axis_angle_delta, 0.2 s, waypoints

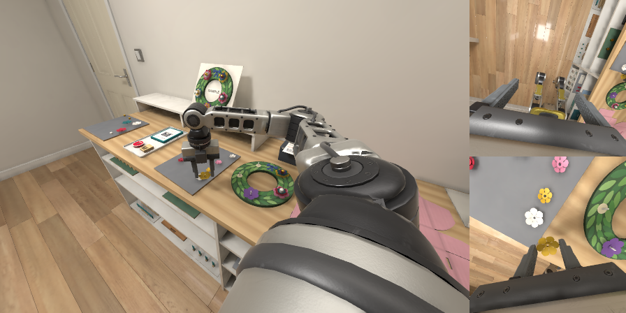R 416 -367 75, 0 0 -100, -73 -68 0, 43. L 390 106 395, 0 0 -100, 0 -100 0, 110. Base. Head -56 35. Camera 89 -73 446, 46 -68 -57, -83 -56 0

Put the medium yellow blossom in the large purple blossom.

right position: -3.8 -1.4 0.3; rotation: 0.00 0.00 1.00 5.5; gripper: 4.1
left position: 0.0 0.0 0.0
base: 0.0 0.0 0.0
head: 0.1 0.0
